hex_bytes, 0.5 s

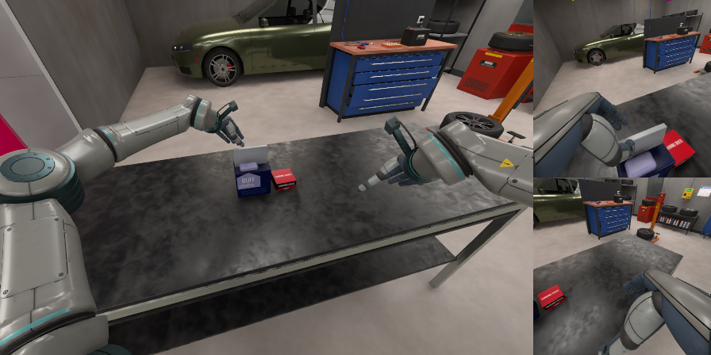R 262 353 409, -42 85 32, 75 13 64, 93, tips 15 -10 122, 21 103 119, 4 105 123, -13 105 119, -28 101 98. L -91 399 669, 51 85 11, 20 1 -98, 27, tips 15 -27 122, 21 -69 123, 4 -69 123, -13 -69 120, -27 -70 108. Camera 632, 0 65 76, 100 0 0

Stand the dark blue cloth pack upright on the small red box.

80080080080080080000080080080080080080080080080080080080080080080080C800AF6800800800D7D8017CF7F98008397FD7FF8477FC7FF8258027FF81E802
